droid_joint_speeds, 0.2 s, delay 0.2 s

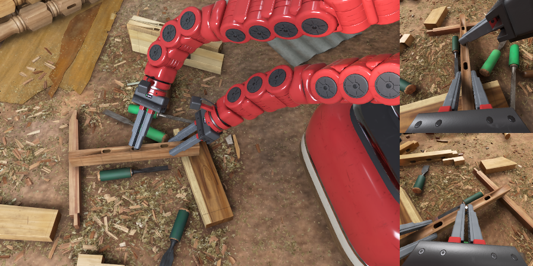R joints 2 19 15 0 70 -23 69, 685 -237 90, 46 56 -69, 77 -64 0, 6. L joints -84 18 16 -2 136 10 91, 589 -224 65, 72 -6 -69, -9 -100 -1, 23. Torso joints 64. Camera 674 348 937, -15 -56 -81, -98 22 3

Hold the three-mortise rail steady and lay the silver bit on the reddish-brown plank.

[-0.16, -0.01, 0.10, 0.01, 0.07, -0.03, 0.08, 0.92, 0.01, 0.00, 0.00, 0.00, 0.00, 0.00, 0.00, 0.79, 0.001]
